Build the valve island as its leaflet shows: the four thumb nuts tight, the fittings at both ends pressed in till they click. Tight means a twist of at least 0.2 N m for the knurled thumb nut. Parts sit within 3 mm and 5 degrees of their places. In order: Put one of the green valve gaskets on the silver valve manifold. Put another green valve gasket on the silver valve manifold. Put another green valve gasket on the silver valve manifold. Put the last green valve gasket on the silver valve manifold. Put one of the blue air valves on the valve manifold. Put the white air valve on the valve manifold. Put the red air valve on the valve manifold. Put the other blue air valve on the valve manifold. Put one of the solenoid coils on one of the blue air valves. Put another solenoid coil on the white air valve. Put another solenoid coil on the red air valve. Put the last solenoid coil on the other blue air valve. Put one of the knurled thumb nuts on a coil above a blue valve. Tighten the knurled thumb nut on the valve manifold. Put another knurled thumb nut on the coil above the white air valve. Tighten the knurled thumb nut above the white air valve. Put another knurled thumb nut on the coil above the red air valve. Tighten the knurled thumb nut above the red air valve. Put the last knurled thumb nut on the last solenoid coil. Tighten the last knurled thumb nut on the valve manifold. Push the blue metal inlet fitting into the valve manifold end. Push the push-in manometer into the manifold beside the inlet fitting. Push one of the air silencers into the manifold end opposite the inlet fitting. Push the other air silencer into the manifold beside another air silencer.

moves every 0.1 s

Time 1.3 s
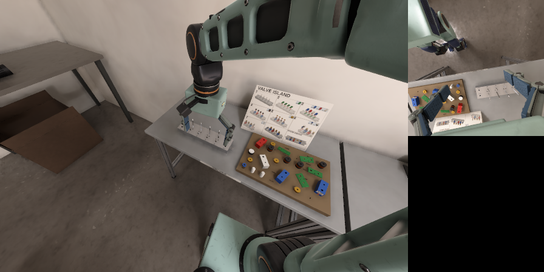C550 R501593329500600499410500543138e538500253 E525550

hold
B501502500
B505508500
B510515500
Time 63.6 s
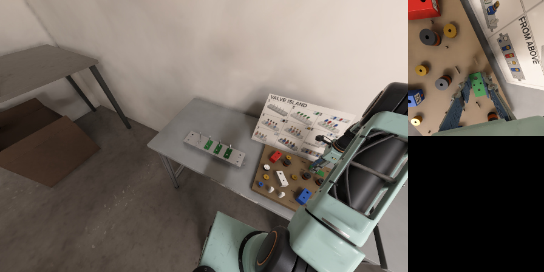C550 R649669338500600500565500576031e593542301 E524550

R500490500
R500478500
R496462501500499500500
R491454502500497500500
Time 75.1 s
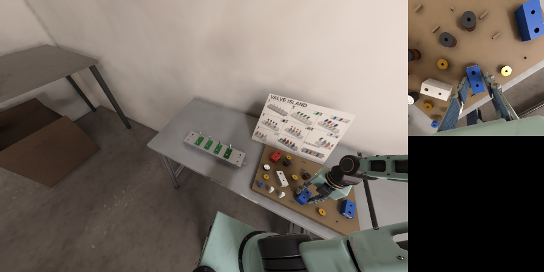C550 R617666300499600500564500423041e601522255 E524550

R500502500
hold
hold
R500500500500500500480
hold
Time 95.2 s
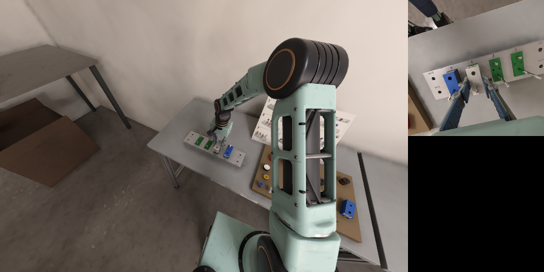C550 R521661369500600499412500548031e541528310 E524550

R500509499
R500507500
R500504500
hold
hold
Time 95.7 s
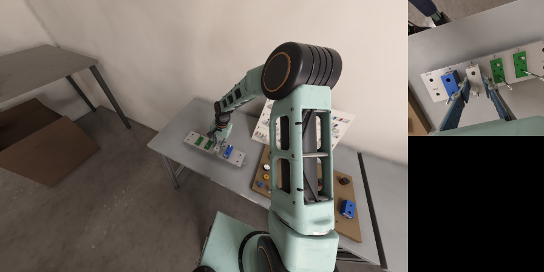C550 R521664369500600499412500548031e541530312 E524550

R500501500500500500515
R500501500500500500510
hold
R500500500
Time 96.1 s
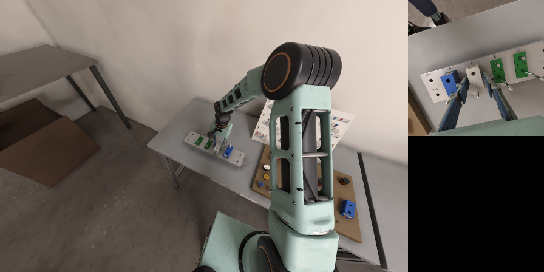C550 R521664369500600499412500548041e541530312 E524550

hold
hold
R500489500e504495495
R500476500e505488489
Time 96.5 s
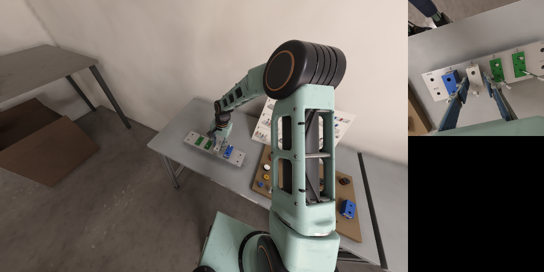C550 R521661369500600499412500548041e542529311 E524550

R501462500e505482482
R503457499500496500500e506480479
R515464497500484500500
R527479495500470500500
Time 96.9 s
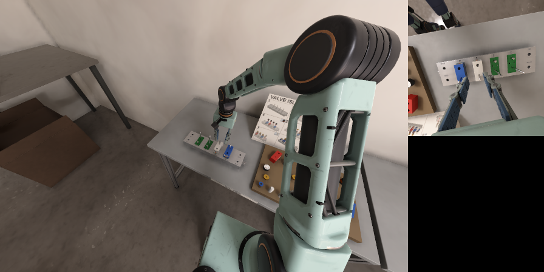C550 R525645368500600500406500533041e545521303 E524550

R537492494499460499500
R541498493499455499500
R541500492500454500500
R541500493500454500500
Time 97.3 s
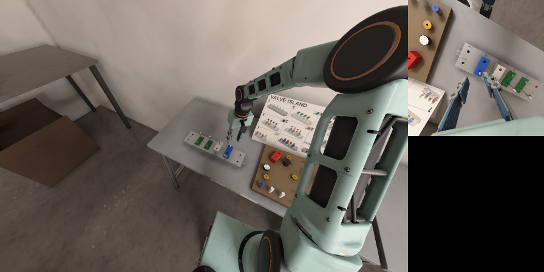C550 R542643365500600500405500468041e557519298 E524550

R542500493500453499500
R542501493500453499500
R542501492500453500500e535505488
R541500492499454500500e536506488
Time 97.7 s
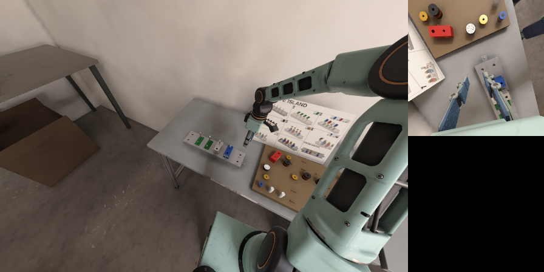C550 R561644362500600501449500414041e571520293 E524550

R542500492499453500500e534507487
R541500493500454500500e532509486
R542501493500454499500e532511485
R543503493500454499500
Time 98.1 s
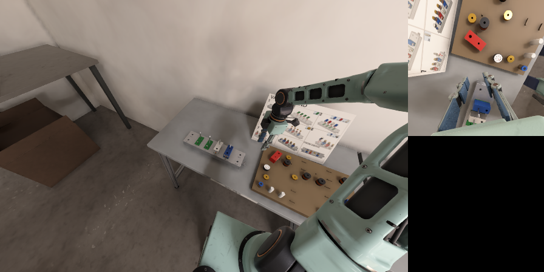C550 R579644359500600500516500401041e586523287 E524550

R546508492499455500500
R548514491499459500500
R543521492500471500500
R533524494500484499500
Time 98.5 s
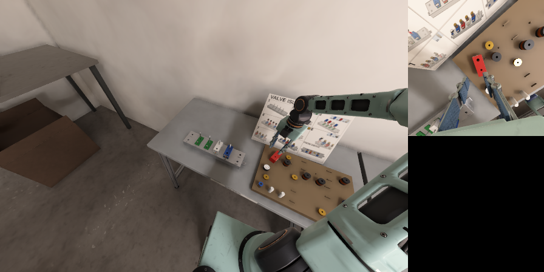C550 R597651355499600499562500422041e600532282 E524550

R522520496500493499500
R513514498
R506506499
R501502500
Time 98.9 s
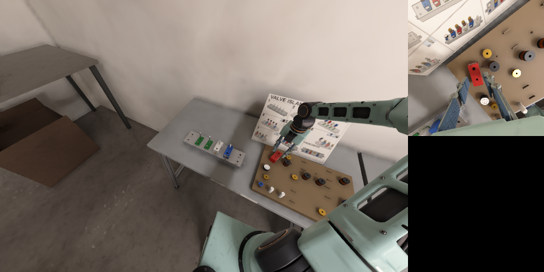C550 R603656354499600499565500424041e604536282 E524550

hold
hold
hold
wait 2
R500507500
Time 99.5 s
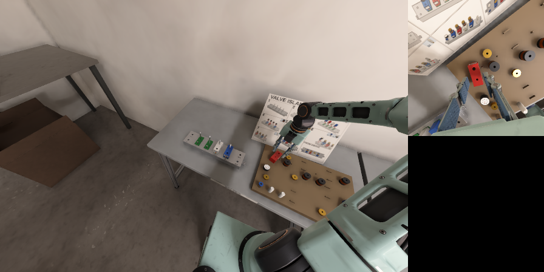C550 R603656354500600499565500424041e604536282 E524550

R500515500
R500519500
R500519500
R500516500
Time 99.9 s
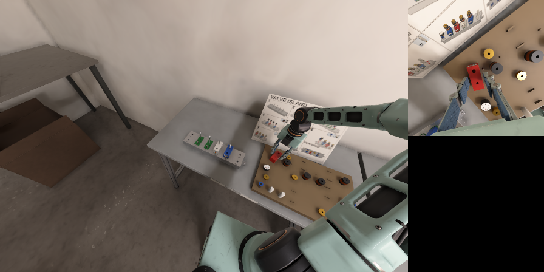C550 R602663354500600499565499424041e605539285 E524550

R500513500
R500507500
hold
hold
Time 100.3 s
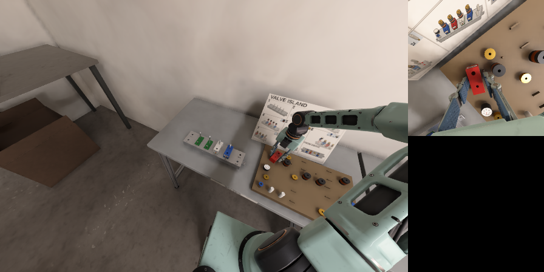C550 R602667354500600499565500424041e606541286 E524550

R500500500500500500480
hold
hold
hold
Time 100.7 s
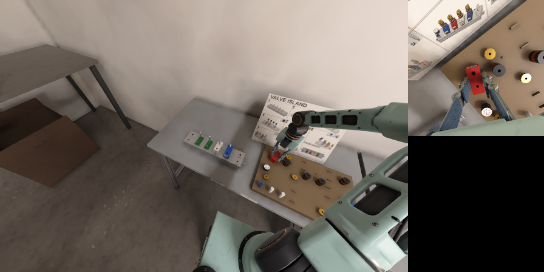C550 R602667354500600499565500424032e606541286 E524550

hold
hold
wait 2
R500489500
R500476500
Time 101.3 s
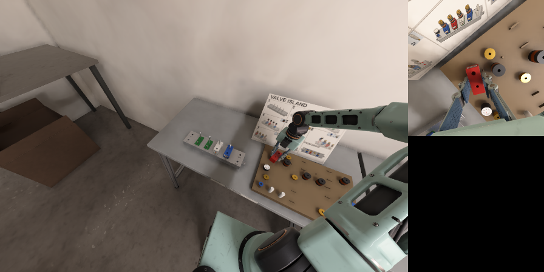C550 R602665354500600499565500424031e605540285 E524550

R498461500500501500500
R495452501500504500500
R488454503500510500500
R481464504500515500500e484481495
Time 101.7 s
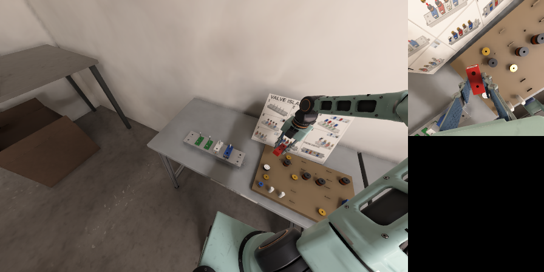C550 R600647355500600500559500420031e600530280 E524550

R478479505500518500500
R477492506500519501500
R477498506500519501500
R477500506500519500500
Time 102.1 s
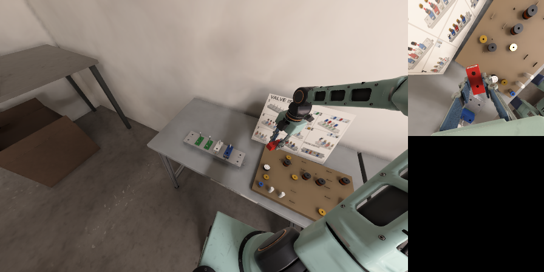C550 R590641357499600500535500406031e593526282 E524550

R477499506500519500500
R476499505500519500500
R477500505500519500500
R476500506500519501500
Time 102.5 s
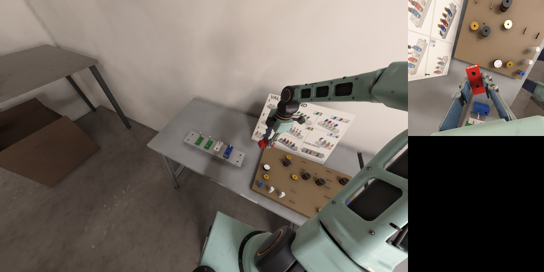C550 R581641359500600500510500400031e587523286 E524550

R477500506500519501500
R477499506501520500500
R477499505501520500500
R476499505500519500500
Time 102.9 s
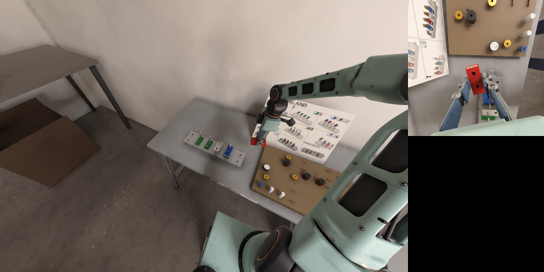C550 R570641362500600501477501403031e580521289 E524550

R477500505500519500500
R477500506500519500500
R477500505500519500500
R477499506500519501500
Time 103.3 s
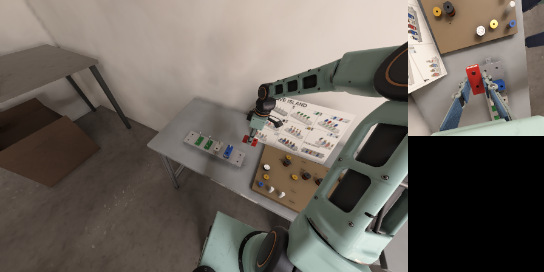C550 R561641364500600500453500412031e573520293 E524550

R476499506500519501500
R477500505500519500500
R476500505500519500500
R477499506501520500500
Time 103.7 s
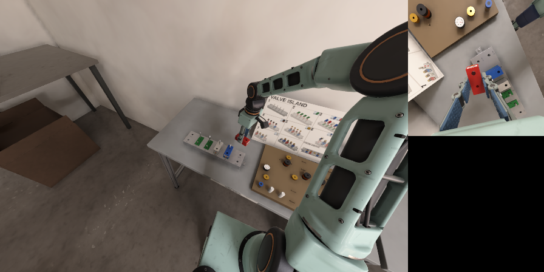C550 R550641366500600500427500431031e566520297 E524550

R476499506501520500500
R477500505500519500500
R477500505500519500500
R477500506500519501500
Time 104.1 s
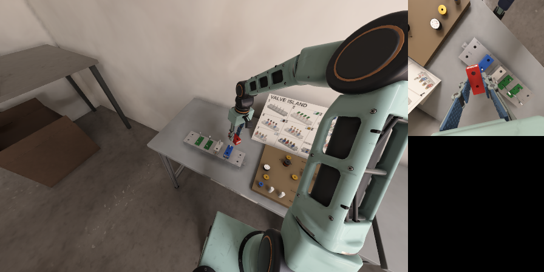C550 R540641369500600500410501456031e559520299 E524550

R477500505500519501500
R476500505500519500500
R477499506500519500500
R477499505500519500500
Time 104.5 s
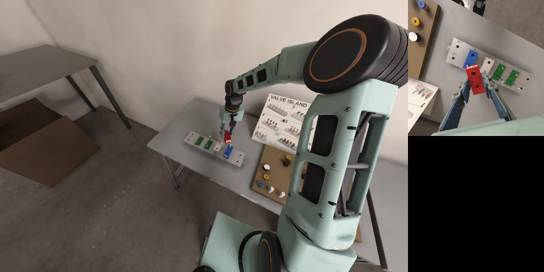C550 R530641371500600500401500484031e552521303 E524550

R477499505501519500500
R476500505501519500500
R477500506500519501500
R478500506500519501500
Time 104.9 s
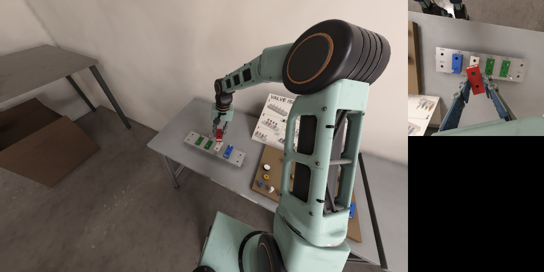C550 R520641374500600500401500513031e545522305 E524550

R477500505500519500500e487505506
R477499505500519500500
R479500505500517500500
R483502504500514500500
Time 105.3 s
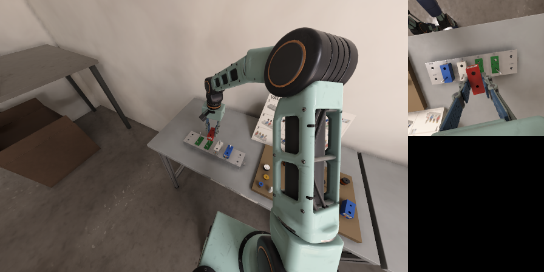C550 R510641376501600500408501540031e539525307 E524550

R489506502500509500500
R495508501501504501500
R499506501
hold
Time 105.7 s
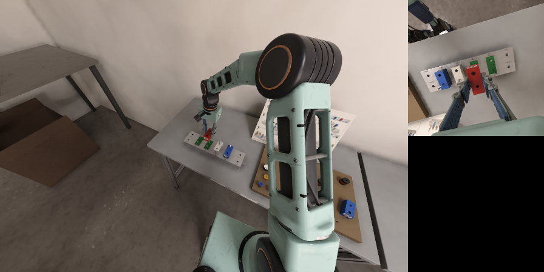C550 R507644377500600500412500548031e537526309 E524550

hold
hold
hold
R500500499499501500500
hold
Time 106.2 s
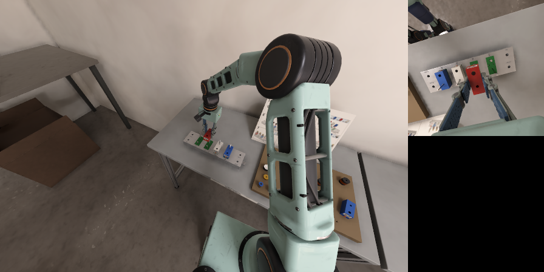C550 R507644377500600500412500548031e537526309 E524550

R500500500
hold
hold
R500503500
R500506500
